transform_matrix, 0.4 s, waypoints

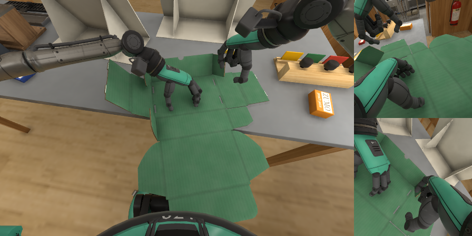R 483 -149 105, -13 0 -99, 92 36 -12, 36, tips 14 12 112, 15 82 114, 6 44 74, -10 41 66, -21 39 60. L 431 -20 21, -37 -15 -92, -18 98 -8, 67, tips 16 -6 124, 21 -88 126, 4 -88 125, -12 -89 121, -27 -91 109. Base. Head 0 47. Camera 187 1 393, 46 0 -89, 0 -100 0
right matrix: -0.359 0.924 -0.133 0.483 0.932 0.362 0.000 -0.149 0.048 -0.124 -0.991 0.105; gripper: 0.036; thumb: 0.014 0.012 0.112; index: 0.015 0.082 0.114; middle: 0.006 0.044 0.074; ring: -0.010 0.041 0.066; little: -0.021 0.039 0.060
left matrix: -0.910 -0.180 -0.373 0.431 -0.134 0.980 -0.148 -0.020 0.393 -0.084 -0.916 0.021; gripper: 0.067; thumb: 0.016 -0.006 0.124; index: 0.021 -0.088 0.126; middle: 0.004 -0.088 0.125; ring: -0.012 -0.089 0.121; little: -0.027 -0.091 0.109
base: 0.000 0.000 0.000
head: 0.001 0.819

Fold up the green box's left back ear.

right matrix: -0.754 0.656 0.038 0.461 0.653 0.741 0.158 -0.181 0.076 0.143 -0.987 0.102; ring: -0.010 0.041 0.065; little: -0.021 0.039 0.059
left matrix: -0.905 -0.176 -0.388 0.430 -0.128 0.981 -0.147 -0.019 0.406 -0.083 -0.910 0.004; gripper: 0.066; thumb: 0.004 -0.008 0.123; ring: -0.016 -0.092 0.122
head: 0.003 0.818
